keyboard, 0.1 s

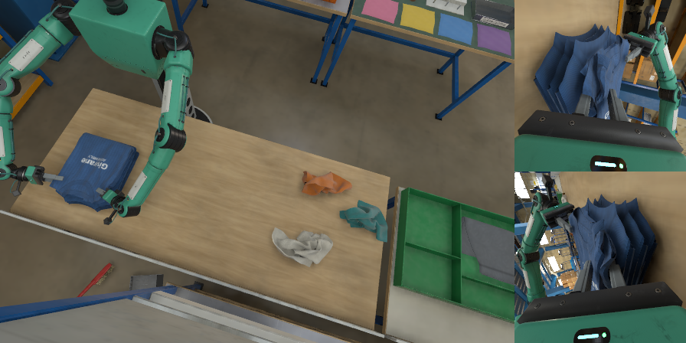R -839 1239 428, 93 37 -4, -37 93 -5, 27. L -638 1235 369, -81 37 45, -29 -92 25, 28. Base. Camera 2123, 7 93 37, 100 -8 0

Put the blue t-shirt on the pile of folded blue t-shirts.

R> a1 L> d1 r1
